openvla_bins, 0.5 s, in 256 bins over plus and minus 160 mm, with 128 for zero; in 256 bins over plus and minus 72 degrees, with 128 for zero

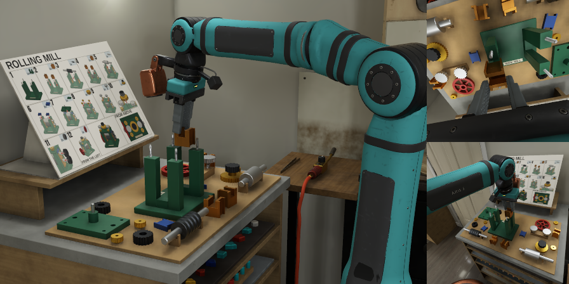R -78 -38 1569, -14 93 33, -44 24 -86, 31. Camera 576, 0 -96 -27

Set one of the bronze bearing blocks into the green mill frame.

128 137 131 128 127 129 3
